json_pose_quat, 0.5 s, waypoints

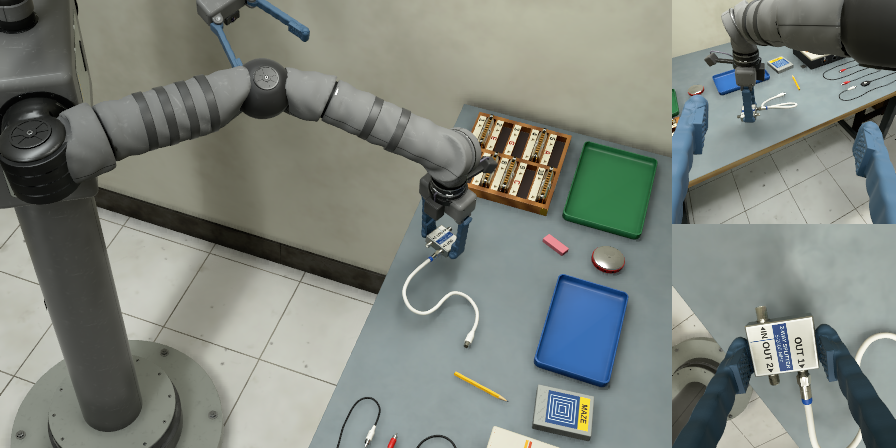R 715 -238 887, 8 10 -99, 55 -84 -5, 54. L 437 -9 1185, 50 -80 -34, -87 -45 -22, 124. Camera 243 -1366 2241, 15 66 -74, 98 -21 2
{"right": {"position": [0.715, -0.238, 0.887], "rotation": [0.039, -0.957, -0.283, -0.052], "gripper": 0.054}, "left": {"position": [0.437, -0.009, 1.185], "rotation": [0.216, 0.666, -0.478, 0.530], "gripper": 0.124}}

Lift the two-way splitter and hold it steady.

{"right": {"position": [0.716, -0.233, 0.903], "rotation": [0.029, -0.995, -0.085, -0.034], "gripper": 0.044}, "left": {"position": [0.462, 0.001, 1.136], "rotation": [0.166, 0.676, -0.491, 0.524], "gripper": 0.093}}
